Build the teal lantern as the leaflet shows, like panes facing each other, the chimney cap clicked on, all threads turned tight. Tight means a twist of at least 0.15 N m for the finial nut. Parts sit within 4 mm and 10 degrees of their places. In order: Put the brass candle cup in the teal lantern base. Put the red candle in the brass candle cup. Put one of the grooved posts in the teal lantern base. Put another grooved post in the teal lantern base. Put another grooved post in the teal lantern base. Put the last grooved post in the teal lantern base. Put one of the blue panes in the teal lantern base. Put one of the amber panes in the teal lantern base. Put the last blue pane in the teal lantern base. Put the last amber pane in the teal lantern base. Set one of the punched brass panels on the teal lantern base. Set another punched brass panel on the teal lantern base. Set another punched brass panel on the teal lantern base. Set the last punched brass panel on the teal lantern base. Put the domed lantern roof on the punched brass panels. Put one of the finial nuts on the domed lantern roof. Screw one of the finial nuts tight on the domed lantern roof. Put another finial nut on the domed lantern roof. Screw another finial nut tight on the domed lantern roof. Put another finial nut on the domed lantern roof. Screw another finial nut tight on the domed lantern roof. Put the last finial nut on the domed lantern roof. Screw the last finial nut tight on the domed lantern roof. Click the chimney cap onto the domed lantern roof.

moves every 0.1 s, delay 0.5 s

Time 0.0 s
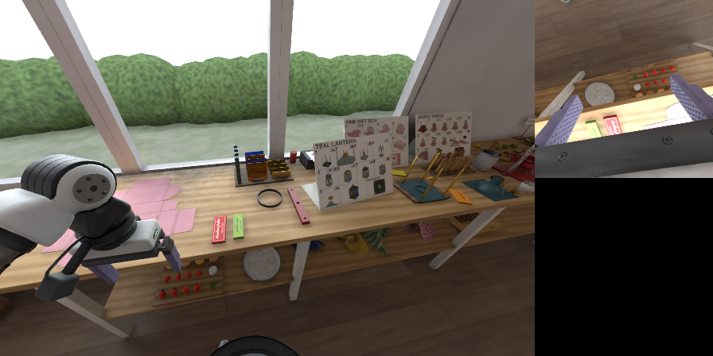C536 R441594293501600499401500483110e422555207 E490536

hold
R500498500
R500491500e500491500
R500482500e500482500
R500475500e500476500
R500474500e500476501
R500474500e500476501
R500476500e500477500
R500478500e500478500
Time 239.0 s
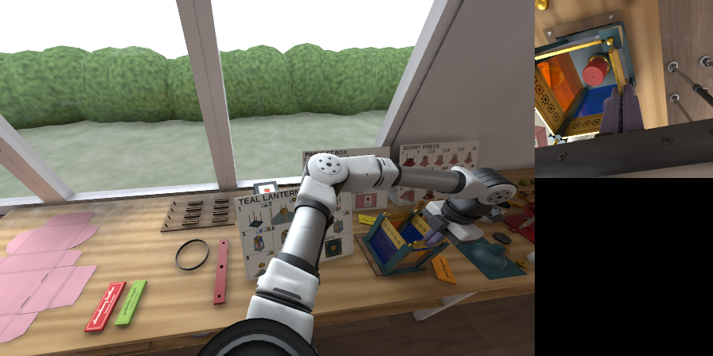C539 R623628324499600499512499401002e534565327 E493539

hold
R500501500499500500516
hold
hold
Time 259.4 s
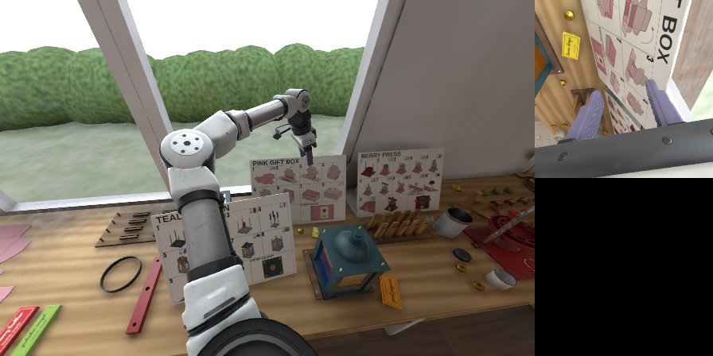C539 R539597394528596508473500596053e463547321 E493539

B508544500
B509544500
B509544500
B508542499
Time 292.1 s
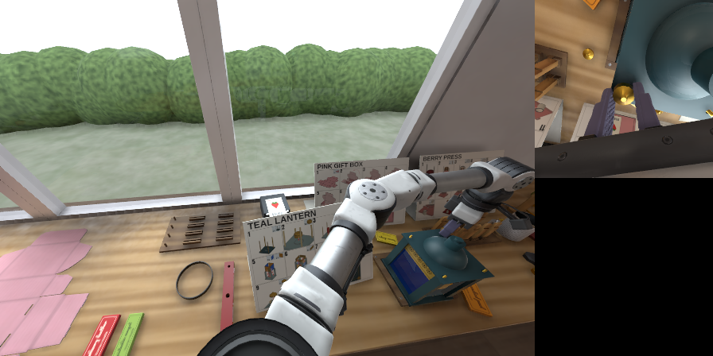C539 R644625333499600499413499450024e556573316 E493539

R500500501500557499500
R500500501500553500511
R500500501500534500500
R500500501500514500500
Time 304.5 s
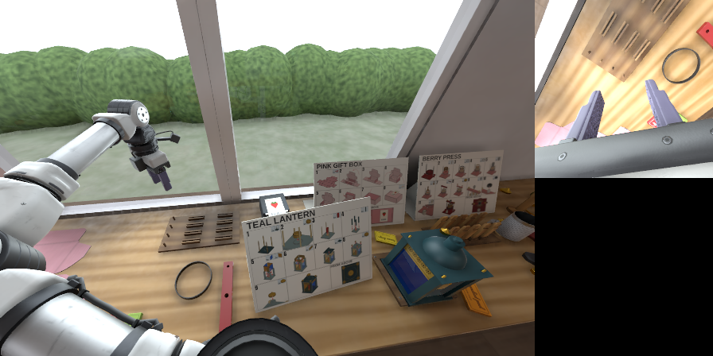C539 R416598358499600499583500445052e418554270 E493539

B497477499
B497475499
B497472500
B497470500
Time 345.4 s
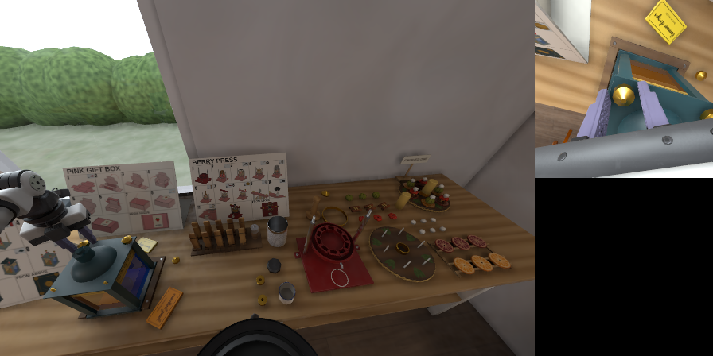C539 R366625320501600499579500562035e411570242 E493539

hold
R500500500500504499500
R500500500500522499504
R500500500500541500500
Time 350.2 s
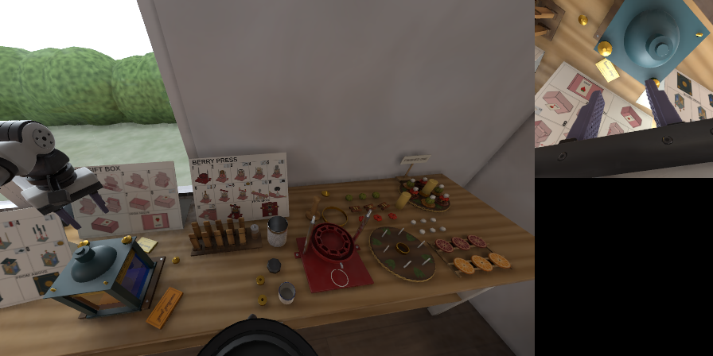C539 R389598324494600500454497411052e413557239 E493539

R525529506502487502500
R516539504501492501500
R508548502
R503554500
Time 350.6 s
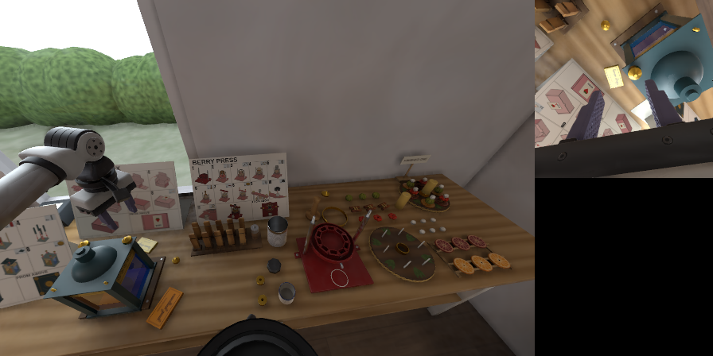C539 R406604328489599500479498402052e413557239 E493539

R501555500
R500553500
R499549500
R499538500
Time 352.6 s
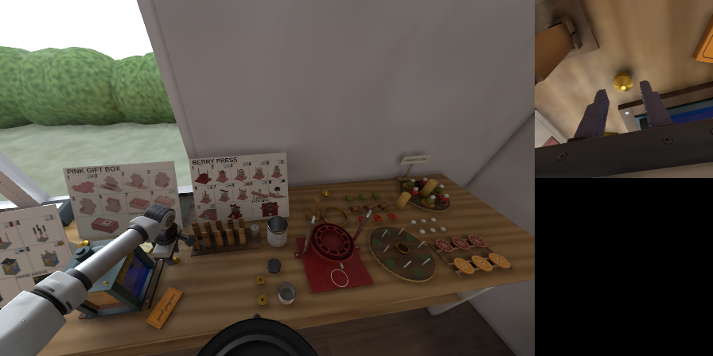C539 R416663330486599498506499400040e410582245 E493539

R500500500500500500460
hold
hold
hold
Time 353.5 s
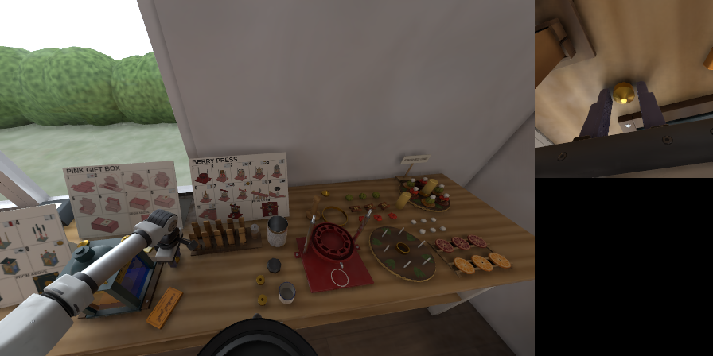C539 R416668330486599498506499400025e410586245 E493539

R501474500
R500459500
R500450500
R500444500
R501443500e502473495
R501443500e502476495
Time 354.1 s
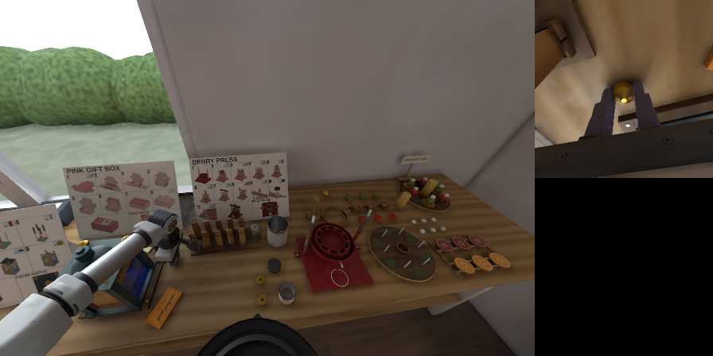C539 R416667330486599498506499400024e410585245 E493539

R501443500500500499500e503475495
R500443500
R499444499500498500500
R495450495500492500500
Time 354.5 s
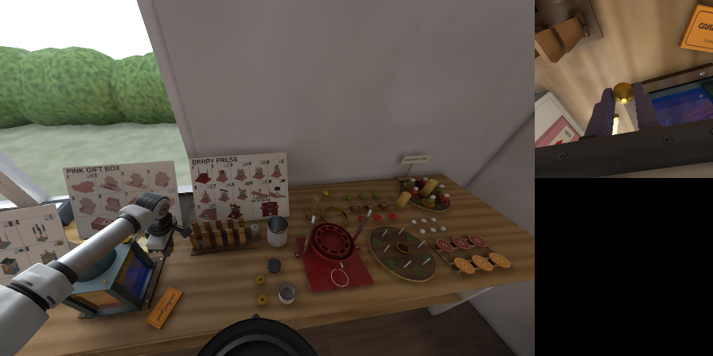C539 R416647330486599498506499400024e410574243 E493539

R491460491500483500500
R488472488500469500500
R486481487500457500500
R484486485499451500500
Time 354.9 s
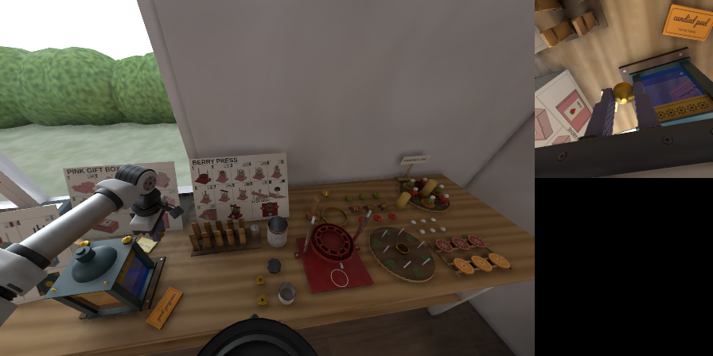C539 R416624330487599499506499400024e412564242 E493539

R483488483499450500500
R483489483500450500500
R483490483500450500500
R483491483500450500500
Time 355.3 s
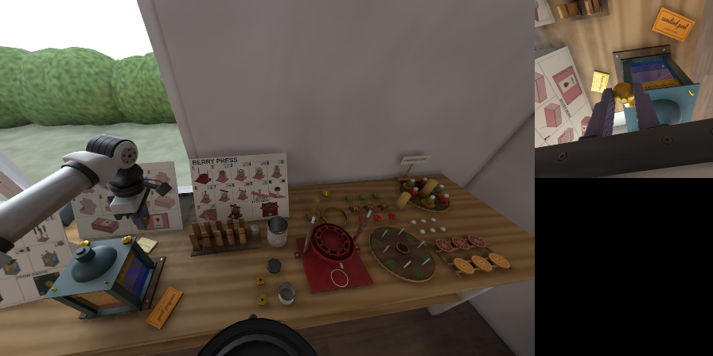C539 R412605326487599494538499407024e415552240 E493539

R483492483500450500500e500503491
R483494483499450500500e499506490
R482495483499450500500
R481495483499450500500
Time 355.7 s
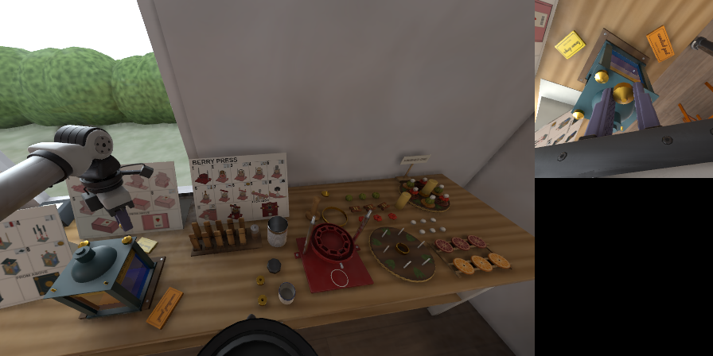C539 R405601319495599486590498456024e417547237 E493539

R481496483500450501500e501502487
R480497483500450501500e500508484
R479499483500450500500
R477500481500450500500
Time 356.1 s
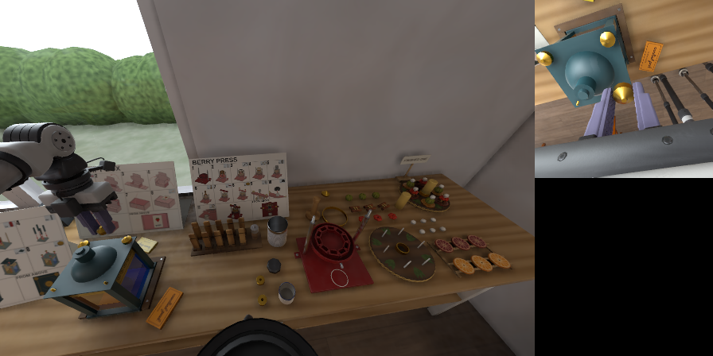C539 R399598313504599485598498518024e417548234 E493539

R475501480500450500500
R476502481500450500500
R478505483500450500500e502506483
R481506486500450501500e501509483
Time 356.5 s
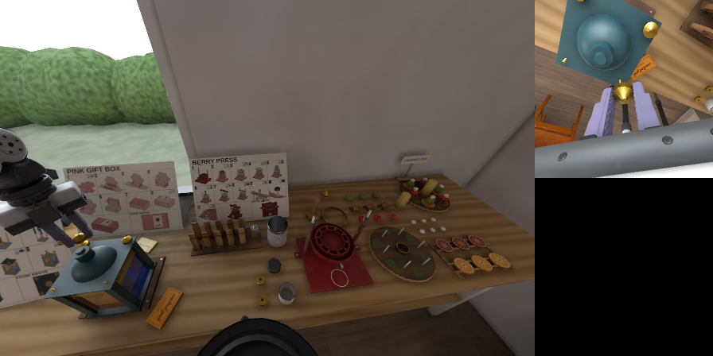C539 R390596305514599491555500584024e418548227 E493539

R483509488500450500500
R486510491499450500500e504503485
R488513492499450500500e503507485
R489518493500450500500
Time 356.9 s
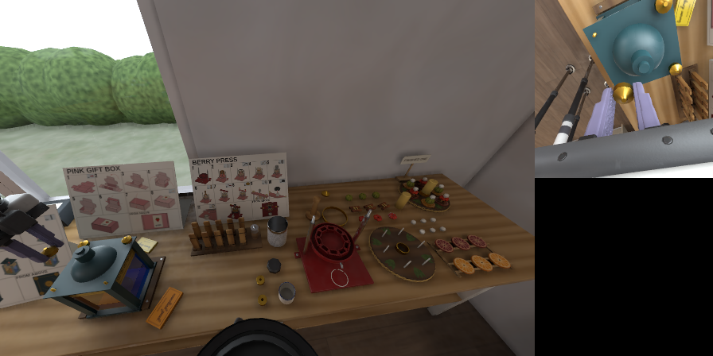C539 R382596298517599501494500600024e420547222 E493539

R490522494500453500500
R493523495500469500500
R496522498500487500500
R499514499
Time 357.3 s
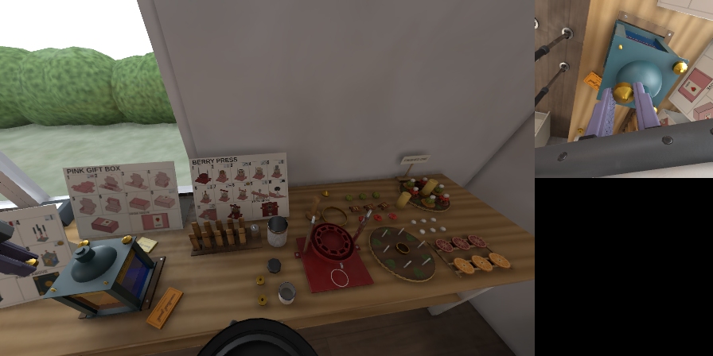C539 R374601293511599511423501564024e421550214 E493539

hold
R500500499
hold
R500501500
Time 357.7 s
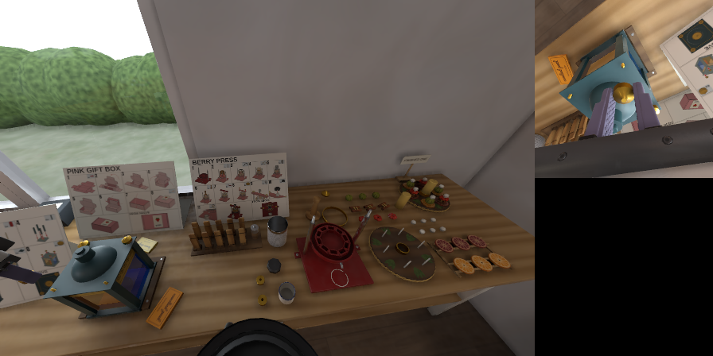C539 R370609290504599514401501515024e422551210 E493539

R500509501
R501519501
R501523501
R501521501
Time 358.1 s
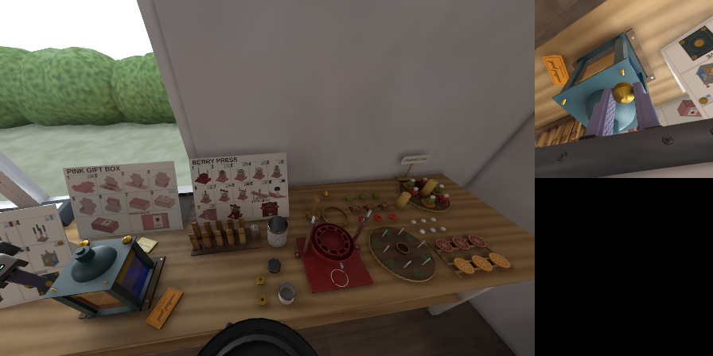C539 R370612290504599514401501514024e422552210 E493539

R500513501
hold
hold
hold
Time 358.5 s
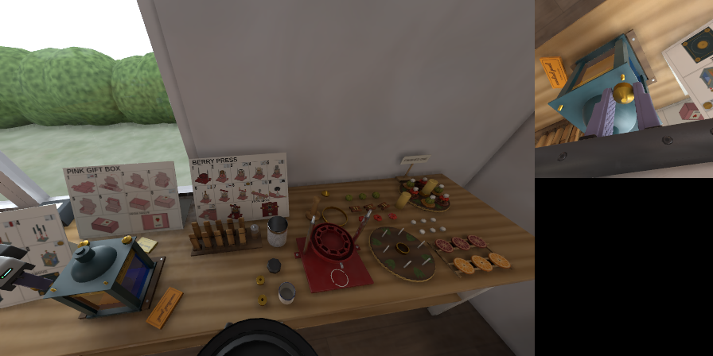C539 R370618290504599514401502514024e422554209 E493539

R500502500
R500505500
R500506500
R500504500
hold
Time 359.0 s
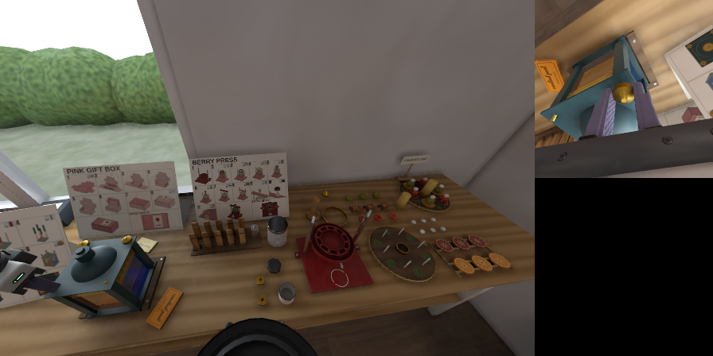C539 R370622291504599514401502514024e421556210 E493539

R500500500500499501500
hold
hold
R500501500
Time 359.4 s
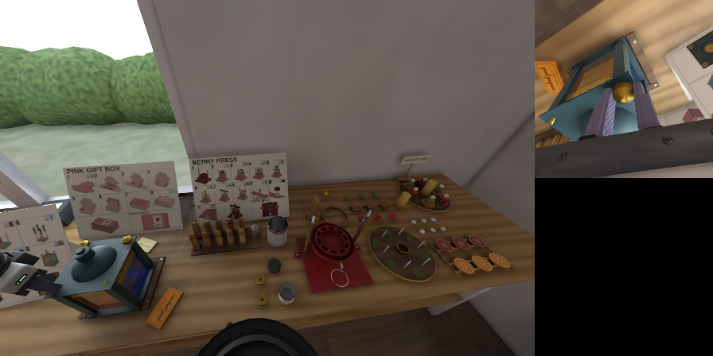C539 R371623291504599514401502514024e421556210 E493539

R500502500500500500512
hold
hold
hold
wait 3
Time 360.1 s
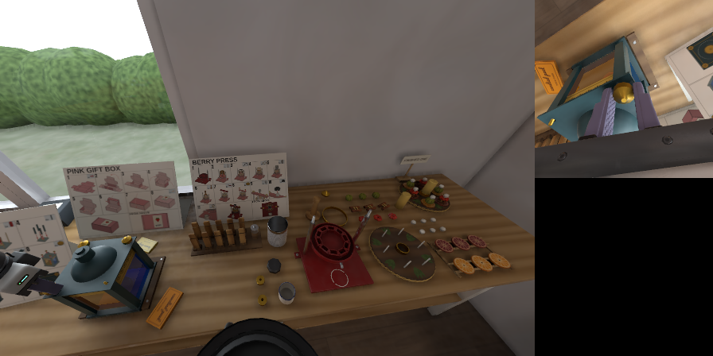C539 R370624291503599514401502513024e421556210 E493539

R500500500496500501500
R500499499492500501500
R500499499490500501500
R499499499490500501500
hold
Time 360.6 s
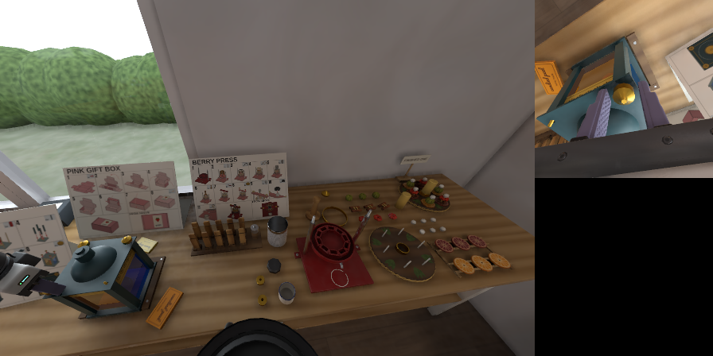C539 R371624291503599514401501513036e421557209 E493539

R500500500498500501500
hold
R500500499500500500464
hold
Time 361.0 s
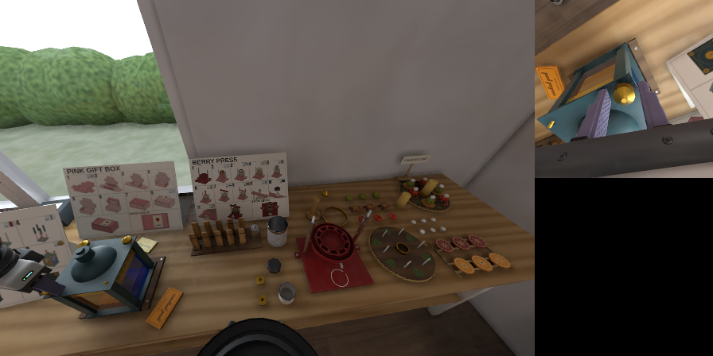C539 R371624290502600503401502513036e420553215 E493539

hold
hold
hold
hold
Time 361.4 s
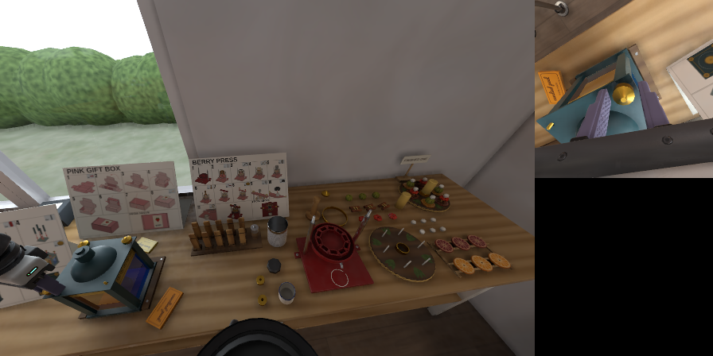C539 R370624290501600500401501513036e420552216 E493539

hold
hold
R500500500500523500500
R500500500500547500500
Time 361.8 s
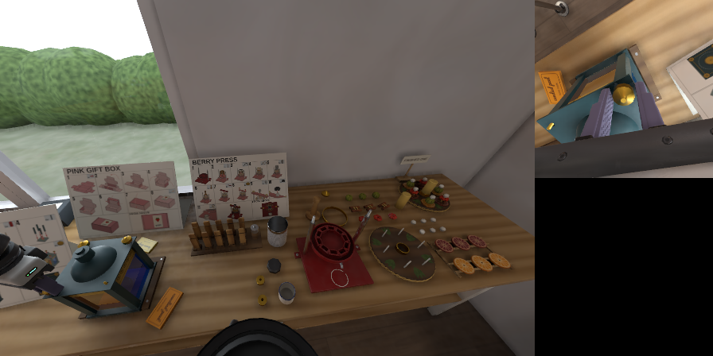C539 R370624290501600500401501513024e420552216 E493539

R500500500500557500500
R500500500500557500500e497513497
R500500500500558500500
R500500500500558500500
R500501500500558500500
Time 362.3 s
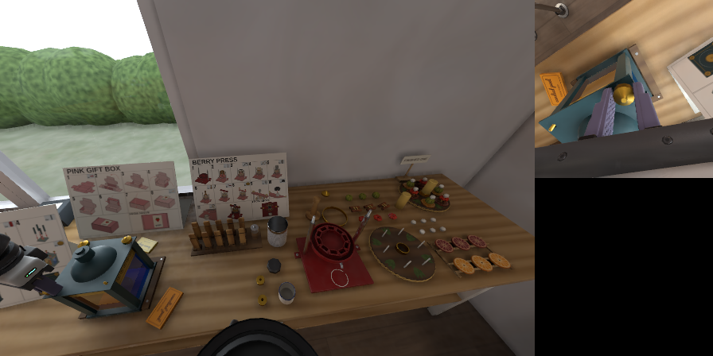C539 R370624290501600500403501525024e419553216 E493539

R500501500500558500500
R500501500500558500500
R500501500500558500500
R500501500500558500500
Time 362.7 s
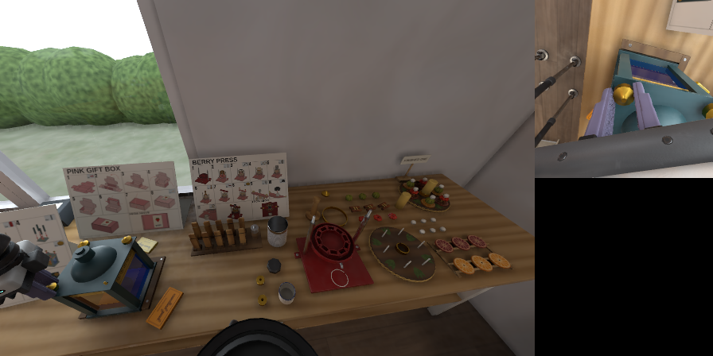C539 R370624290501600500462501593024e418559215 E493539

R500501500500558500500
R500501500500558500500
R500501500500558500500
R500501500500558500500
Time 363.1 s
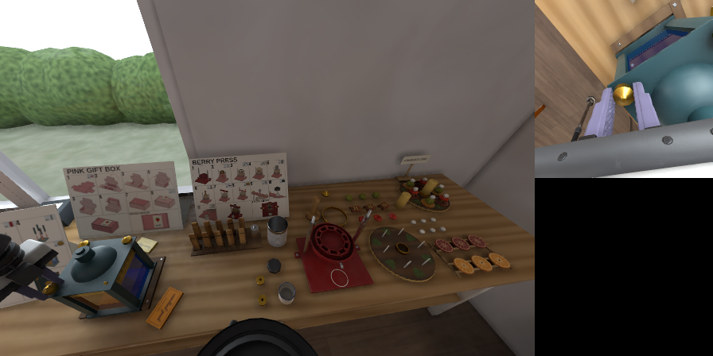C539 R370624290501600500543500590024e417562214 E493539

R500501500500558500500
R500501500500558500500
R500501500500558500500
R500501500500558499500e499511499
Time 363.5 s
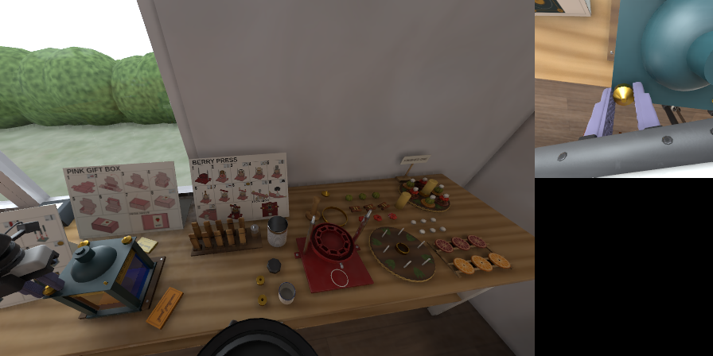C539 R370624290501600500592499538024e417565214 E493539

R500501500500557499500
R500501500500557500500
R500501500500558500500
R500501500500558500500
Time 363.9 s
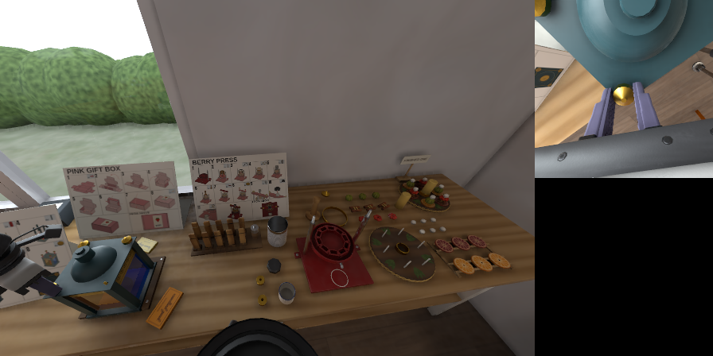C539 R370624290501600500585499448024e417568213 E493539

R500501500500558500500
R500501500500558500500
R500501500500554500511
R500501500500535500500
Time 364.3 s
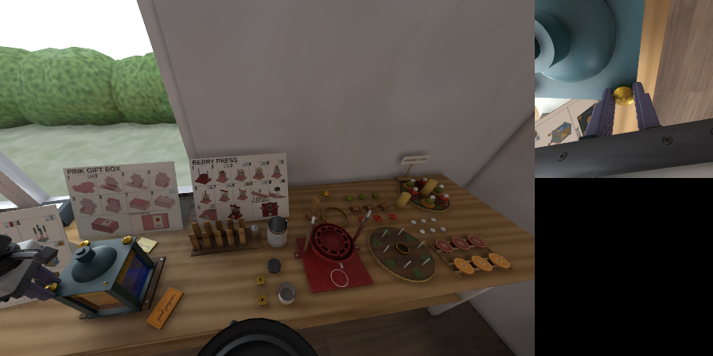C539 R370624290501600500519500402024e416571213 E493539

R500501500500514500500
hold
hold
hold
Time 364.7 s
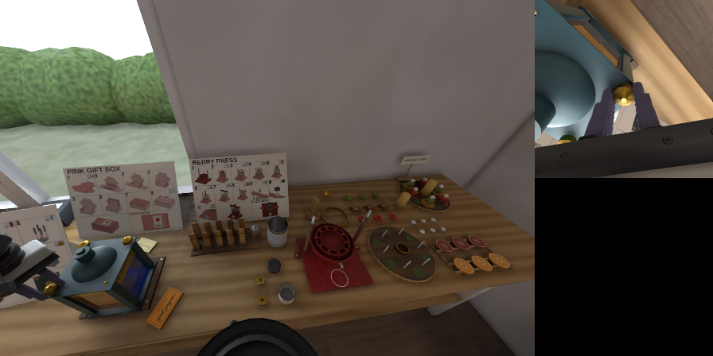C539 R370624290501600500449500414024e416572213 E493539

R500500500500496500500
R500500500500477500500
R500499500500456500500
R500499500500445500500
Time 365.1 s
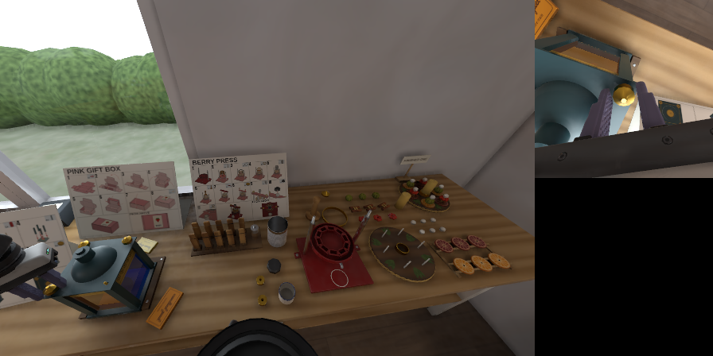C539 R370625290501600500425501434035e416573214 E493539

R500500500500443500500
R500500500500443500500
R500500500500443500500
R500500500500443500500
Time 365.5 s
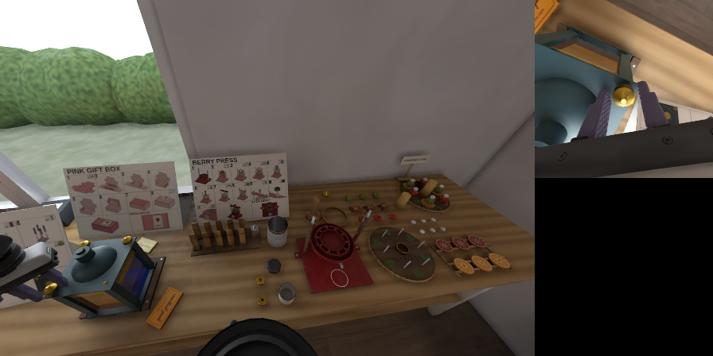C539 R370625290501600500441500419035e416572213 E493539

R500500500500443500500
R500500500500443500500
R500500500500443500500
R500500500500443500500
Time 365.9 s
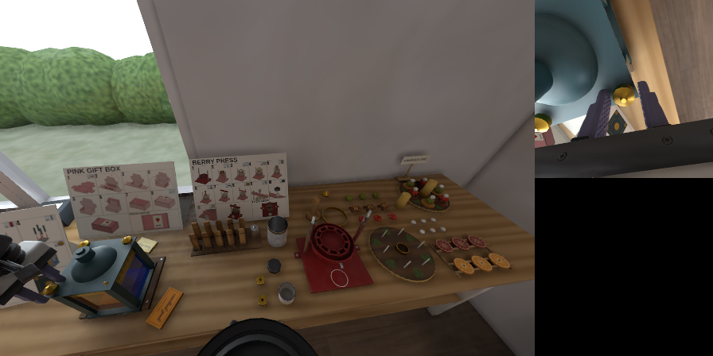C539 R370624290501600500508500400035e416571213 E493539

R500500500500443500500e501498499
R500500500500443500500
R500500500500443500500
R500499500500443500500
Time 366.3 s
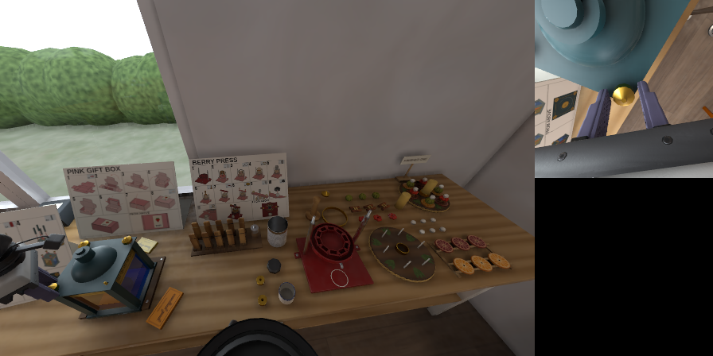C539 R370625290501600500585499447035e417568214 E493539

R500500500500443500500
R500500500500443500500
R500500500500443500500
R500500500499443500500
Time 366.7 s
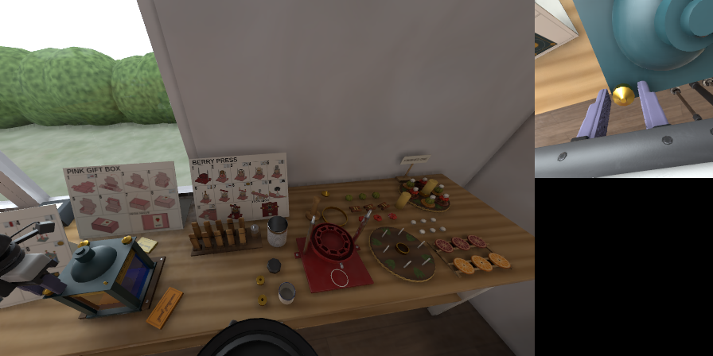C539 R371624290502600500599498516035e417567214 E493539

R500500500499443500500
R500500501500443500500
R500499500500443500500
R500499500500443500500
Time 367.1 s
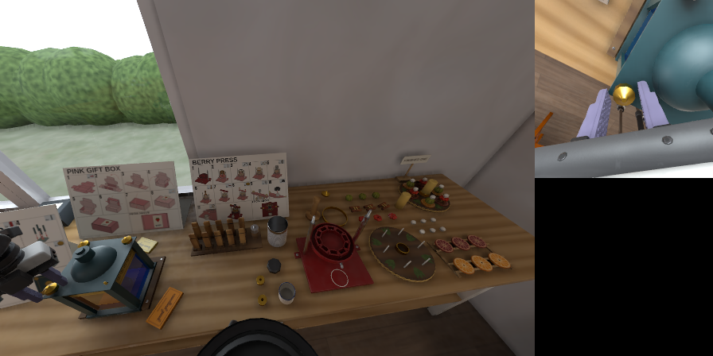C539 R370624290501600500547499588035e417563214 E493539

R500500500500443500500
R500500500500443500500e502492501
R500500500500443500500
R500500500499443500500
